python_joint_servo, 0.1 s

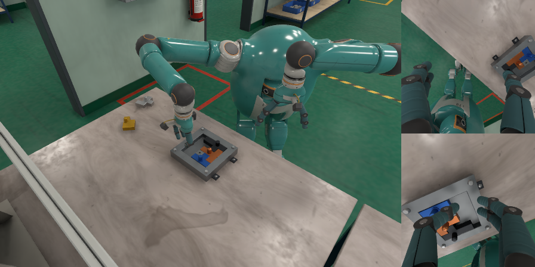R joints 88 103 -65 115 -75 92 5, 385 -404 88, -16 -5 -99, -85 -50 16, 32, tips 0 -25 145, 12 25 147, -12 24 147. L joints 133 31 -74 84 -68 96 -6, 432 -74 221, 0 0 -100, 0 -100 0, 126, tips 0 75 145, 12 -74 147, -12 -74 147. Torso joints 414. Base. Camera 1067 -324 763, -73 -2 -68, -2 100 -1
right.servo_j([1.536, 1.794, -1.132, 2.009, -1.311, 1.604, 0.085])
right.gripper.move(0.032)
right.move_thumb(0.000, -0.025, 0.145)
right.move_index(0.012, 0.025, 0.147)
right.move_middle(-0.012, 0.024, 0.147)
left.servo_j([2.324, 0.546, -1.299, 1.467, -1.188, 1.675, -0.109])
left.gripper.move(0.126)
left.move_thumb(0.000, 0.075, 0.145)
left.move_index(0.012, -0.074, 0.147)
left.move_middle(-0.012, -0.074, 0.147)
torso.move(0.414)
base.move(0.000, 0.000, 0.000)

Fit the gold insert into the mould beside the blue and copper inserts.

right.servo_j([1.536, 1.793, -1.132, 2.009, -1.311, 1.606, 0.087])
right.move_thumb(0.000, -0.025, 0.146)
right.move_index(0.012, 0.024, 0.147)
right.move_middle(-0.012, 0.025, 0.146)
left.servo_j([2.323, 0.547, -1.298, 1.469, -1.188, 1.674, -0.108])
base.move(0.006, 0.031, -0.060)
